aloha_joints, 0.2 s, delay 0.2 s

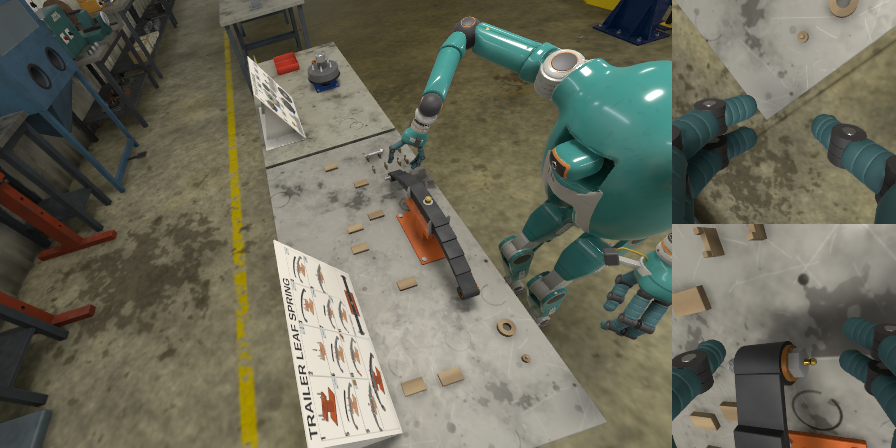R joints 90 93 -84 121 -110 61 70, 487 -364 90, 37 -9 -93, -90 22 -38, 75, tips 0 -47 146, 12 45 147, -12 44 147. L joints 90 111 -54 132 -82 86 -86, 387 372 254, 28 13 -95, -64 -71 -28, 35, tips 0 27 146, 12 -25 147, -12 -25 147. Torso joints 443. Base. Camera 840 476 864, -4 -64 -77, -95 26 -17
[1.572, 1.931, -0.940, 2.295, -1.424, 1.500, -1.501, 0.28, 0.000, 0.027, 0.146, 0.012, -0.025, 0.147, -0.012, -0.025, 0.147, 1.568, 1.628, -1.471, 2.106, -1.924, 1.072, 1.229, 0.59, 0.000, -0.047, 0.146, 0.012, 0.045, 0.147, -0.012, 0.044, 0.147, 0.443, 0.000, 0.000, 0.000]

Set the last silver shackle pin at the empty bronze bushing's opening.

[1.573, 1.931, -0.940, 2.295, -1.424, 1.501, -1.501, 0.28, 0.000, 0.026, 0.146, 0.012, -0.025, 0.147, -0.012, -0.025, 0.146, 1.578, 1.641, -1.469, 2.037, -1.898, 1.160, 1.429, 0.51, 0.000, -0.039, 0.146, 0.012, 0.037, 0.147, -0.012, 0.037, 0.147, 0.443, 0.000, 0.000, 0.000]
